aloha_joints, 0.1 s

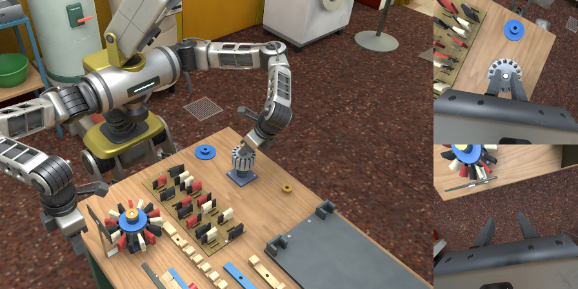R joints 137 63 -127 84 -71 99 -71, 439 -421 217, 0 0 -100, 100 -6 0, 50. L joints 101 36 -101 86 -57 101 -120, 408 161 124, -45 -8 -89, -17 99 0, 22. Torso joints 397. Base. Camera 1052 -566 1010, -54 51 -67, 67 74 2
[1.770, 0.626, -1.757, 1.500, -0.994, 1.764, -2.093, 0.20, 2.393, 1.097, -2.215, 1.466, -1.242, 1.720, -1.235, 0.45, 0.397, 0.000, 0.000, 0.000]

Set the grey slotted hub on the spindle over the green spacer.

[1.760, 0.625, -1.795, 1.506, -1.002, 1.720, -2.110, 0.11, 2.395, 1.096, -2.215, 1.464, -1.242, 1.723, -1.236, 0.45, 0.396, 0.000, 0.000, 0.000]
